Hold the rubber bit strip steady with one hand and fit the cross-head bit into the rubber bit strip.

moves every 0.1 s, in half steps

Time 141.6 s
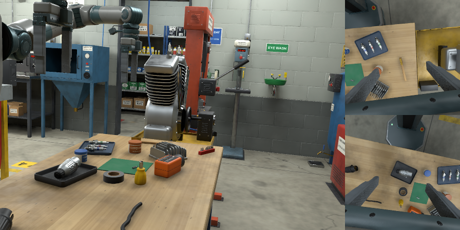C509 R418513480500600500515500599128e409420399 L455524597500600500515500599128e384455645

R496498498500500500492 L496498498500500500493
R514508493500520500500 L492518503500508500500
R539524484500550500487 L483548510500520500491
R562536472500578500500e500500500 L475582517500534500500
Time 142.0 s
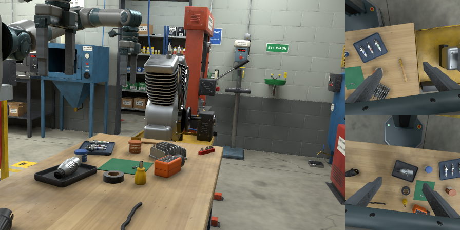C509 R421515479500600500530500595111e409420399 L454529598500600500521500598112e384458646

R578542462500596500491e498498499 L468604523500544500491
R580540452499602497500e493496495 L467614525500548500500
R574536445499600497500e495498491 L465612524501548498500
R569532441499596497490e493498491 L467610521501548498491e478692521
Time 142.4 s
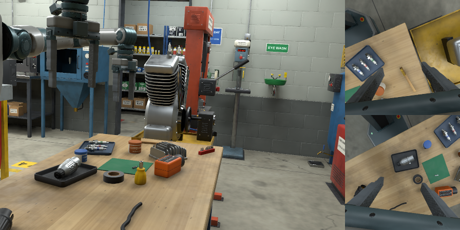C509 R434522471499600500577501564092e408420398 L449547603500600499546501589094e380479652

R570530434501598498500e493498491 L467614516501548498500e475712507
R572528429499602497491e492498492 L466620509502550501491e474678495
R571526426499604497500 L473614486502550501500e483600495
R565524426499600497491e506518476 L482598462502548501492e505536493
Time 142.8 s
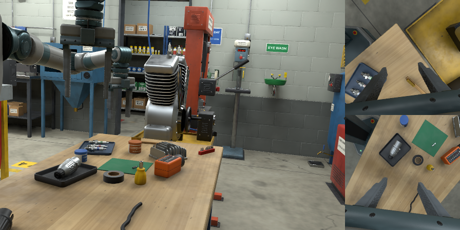C509 R446527461499600500599501512074e407420396 L445567603500600499569501572077e376509653

R551518437501582498500e510524472 L494564447503540499500e526524490
R540516448500564500500e514532467 L504534445501532498500
R531510459500550500500e514532469 L509514445500526500500
R526510465500544500500e516536468 L510506448500522500500
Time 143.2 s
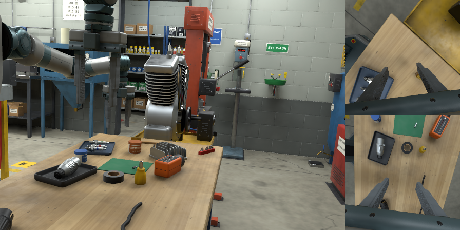C509 R454530452499600500597501474074e409424391 L445573594500600500581500558077e381515651

R526508465501546498491e512538462 L511502444500522500491
R534512452508560501500e508548442 L518498423500530500500
R547514437518578504492e500564419 L524494399500540500491e594582434
R555518424525592509500e493574405 L533490379500548500500e614558428
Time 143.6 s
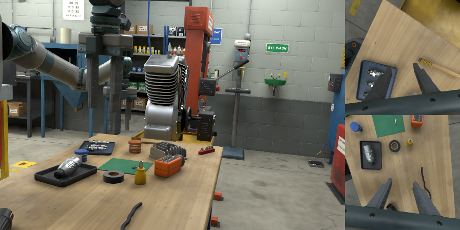C509 R460532445499600506581504442057e410431382 L449574582500600500591500543059e392528643

R561518415528600512491e488584401 L535488369501552498491e622526429
R560518413528602516500e486578416 L536486367501552498500e622500429
R559516414526604520491e487584420 L535486369498552499491e621484428
R556516415525602524500e489576434 L534486371498552499500e618472425
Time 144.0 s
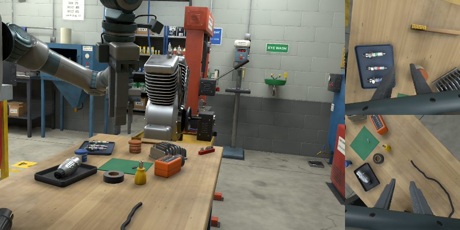C509 R470535431497597523535522409039e407444367 L455572560500600500599500514041e412531632

R557516414523602527491 L534488371498552499491e616464419
R558516412523600532500e497568457 L535490369498554499500e611456415
R559514410522600536492e501570463 L535490369498554499496e608446412
R557514409522598540500e507564475 L535492369500554500500e603438408
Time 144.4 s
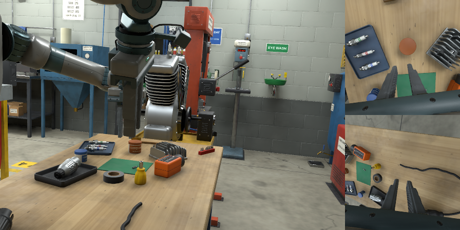C509 R480537417496593537475535410022e406455358 L462571539500600500599500483028e431524618

R554514410521598542500 L537494370500552500500e594452399
R554512410521596546500 L536498372498552499500
R556512411520594550500e530564506 L535504374498550499500
R556512411519592552500e544574515 L532510381498542499500
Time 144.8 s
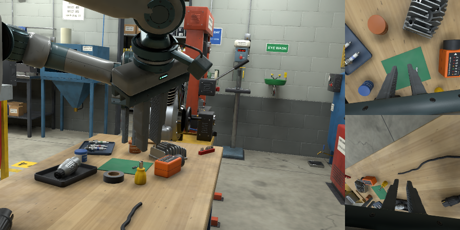C509 R490540402496586550424530442022e408464356 L468571518499600500590501456028e445518601

R555512413517588555500e552574531 L529518393498530499500
R548510419516580553500e560568543 L521526416
R542508429513572549500 L515532441
R529504449510552537500 L508530466499502497500
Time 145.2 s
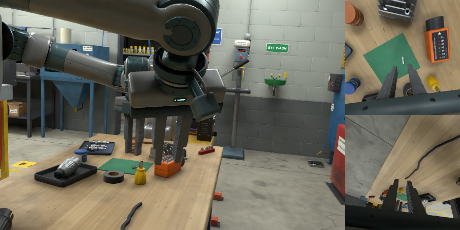C509 R499542388496580560401506485022e416475361 L472575504499600500585501447028e451521586

R516502474506530522500
hold
hold
hold
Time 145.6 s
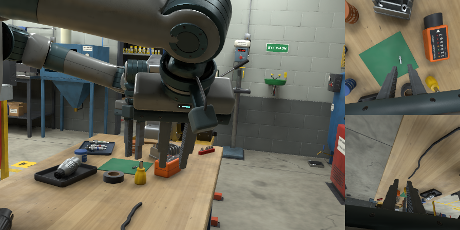C509 R500542386496578562400500494022e420479365 L472577503500600500585500447028e452522585

hold
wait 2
R494496504
R493494506 L497496503
hold
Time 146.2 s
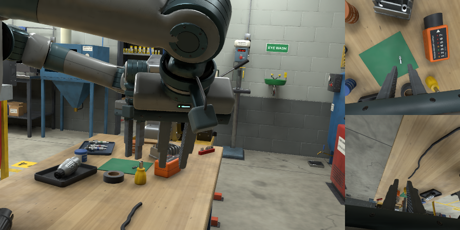C509 R500542386496579562400500493022e420479365 L472577503500600500585500447028e452522585

hold
hold
L497518503500500500493
L496538505500498500489
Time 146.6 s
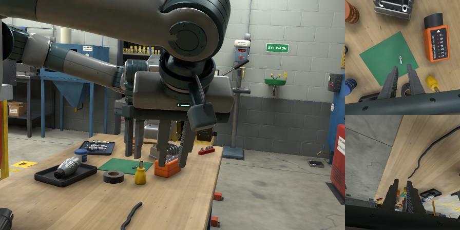C509 R500542386496579562400500493022e420479365 L472577503500600500585500447021e451522585

L495550507
L498546506
L497536503
L497526501498500499500
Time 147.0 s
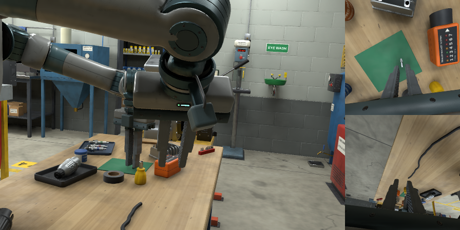C509 R500542386496579562400500493022e420479365 L472585504500600500585500448017e450526586

L497516501
hold
hold
hold
L497502501
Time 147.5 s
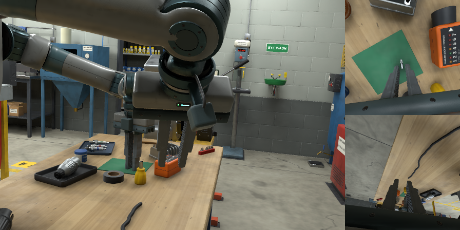C509 R500542386496579562400500493022e420479365 L472587504500600500585499448017e449527586

L497504501
hold
hold
L497502501500500500496
L497498501
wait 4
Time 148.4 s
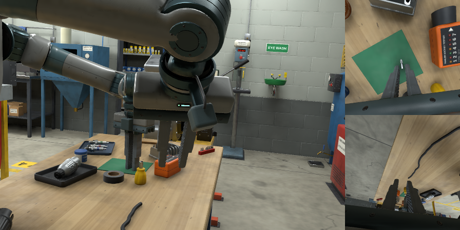C509 R500542386496579562400500493022e420479365 L472587504500600500585500448013e449527586

L498498499500500500495
hold
L500498500500500500497
L499498502
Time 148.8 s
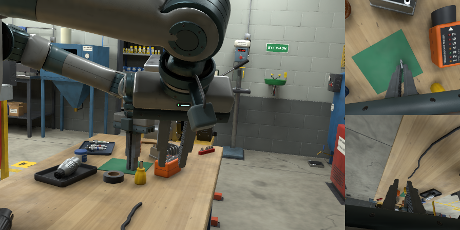C509 R500542386496579562400500494022e420479365 L472587503500600500585500448006e449527586

hold
hold
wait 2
R495498507 L497470501
R495496511502502501500 L498438499498496499500
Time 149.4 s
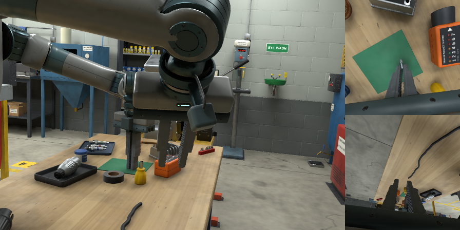C509 R500542386496579562400500494022e420479365 L472585503500600500585500448006e449527586

R495496515503502499500 L500410489493470501500
R496496518504502500500 L506398476487440501500
R496498520504500500500 L511406455482412505500
R497502523506500501500 L518418434480398506500
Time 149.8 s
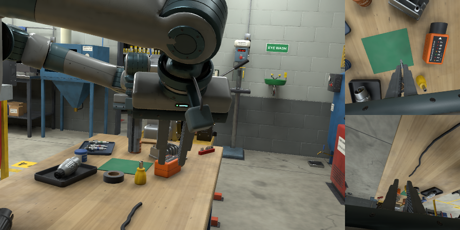C509 R500542389496577564400500494022e419478364 L473570499501600492598498479006e451522585

R496506524506500501500 L523440416477392512500
R496508524506500501500 L526456405477390514500
R495510526507500499500 L527468398475388517500
R496512529507500499500 L528474396475388522500
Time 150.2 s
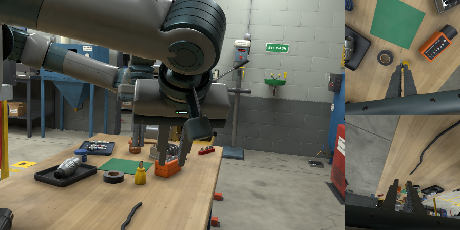C509 R500544393496575566400500494022e419480363 L478563483501598480591507540006e454523575

R496514529509502500500 L528480395474390524500
R496514529508502501500 L528486395475390528500e505524428
R497514527508502501500 L528490395475392533500
R496514524506500501500 L531490394474392535500
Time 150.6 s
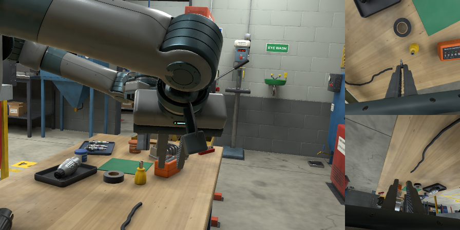C509 R500546396496572570400500495022e419482363 L482561468501595469555525579006e455527564

R497514523506500501500 L529492393474394539500
R495512522506500501500 L529492393475396542500
R496512520 L528494395474398545500
R496512520504500500500 L530494395474398550500
